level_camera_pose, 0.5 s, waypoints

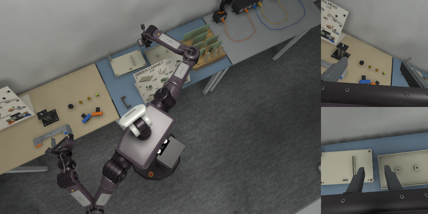R -98 1358 875, -18 90 40, 91 0 41, 40. L -533 1161 175, -43 42 80, 75 -33 58, 110. Base. Camera 2406, 2 96 27, 100 -2 0
R476839469482590540591500541040 L367790294457542580575467558110 B500500500

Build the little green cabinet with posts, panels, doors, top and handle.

R524833472484592535591500542040
